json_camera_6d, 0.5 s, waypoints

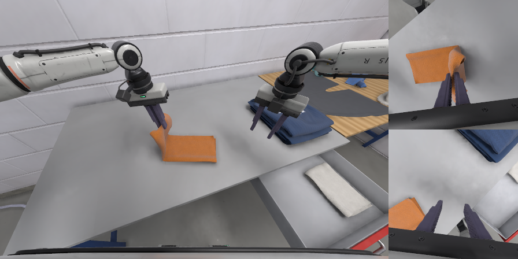R 261 4 502, 0 67 74, 77 47 -43, 56. L -128 -16 519, 17 67 72, -98 7 17, 8. Base. Head 0 48. Camera 1329, 0 -67 -74
{"right": {"position": [0.261, 0.004, 0.502], "rotation": [0.636, -0.575, 0.515, 0.772, 0.471, -0.427], "gripper": 0.056}, "left": {"position": [-0.128, -0.016, 0.519], "rotation": [-0.059, 0.739, -0.671, -0.983, 0.074, 0.167], "gripper": 0.008}, "base": [0.000, 0.000, 0.000], "head": [0.001, 0.838]}

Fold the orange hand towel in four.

{"right": {"position": [0.269, 0.009, 0.498], "rotation": [0.794, -0.454, 0.404, 0.608, 0.590, -0.532], "gripper": 0.056}, "left": {"position": [-0.065, -0.009, 0.519], "rotation": [-0.058, 0.740, -0.670, -0.986, 0.062, 0.154], "gripper": 0.005}, "base": [0.000, 0.000, 0.000], "head": [0.000, 0.838]}
